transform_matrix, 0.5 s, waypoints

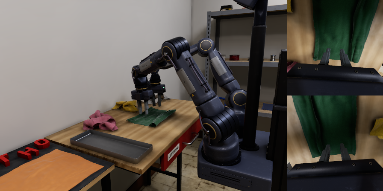R 498 -92 856, -7 1 -100, 100 2 -7, 29. L 494 68 854, -7 0 -100, -100 -2 7, 28. Base. Camera -106 1013 1219, 52 -82 -24, -85 -53 -3
right matrix: -0.017 0.997 -0.073 0.498 1.000 0.018 0.005 -0.092 0.006 -0.073 -0.997 0.856; gripper: 0.029
left matrix: 0.019 -0.998 -0.065 0.494 -1.000 -0.019 0.001 0.068 -0.002 0.065 -0.998 0.854; gripper: 0.028
base: 0.000 0.000 0.000

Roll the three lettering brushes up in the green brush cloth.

right matrix: -0.017 1.000 0.002 0.560 1.000 0.017 0.001 -0.132 0.001 0.002 -1.000 0.857; gripper: 0.025
left matrix: 0.019 -1.000 0.002 0.560 -1.000 -0.019 0.004 0.119 -0.004 -0.002 -1.000 0.857; gripper: 0.025
